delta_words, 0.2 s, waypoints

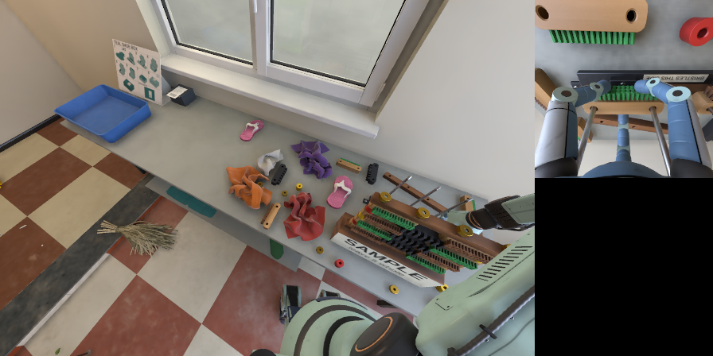R 680 721 228, 7 99 13, -53 -7 85, 48, tips 0 -30 145, 25 12 144, -34 18 147. Base. Camera 774, 0 84 55, 100 0 0

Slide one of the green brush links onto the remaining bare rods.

R down 1 tipaway 0 open 1t500499500i501501500m499501500 B500500500
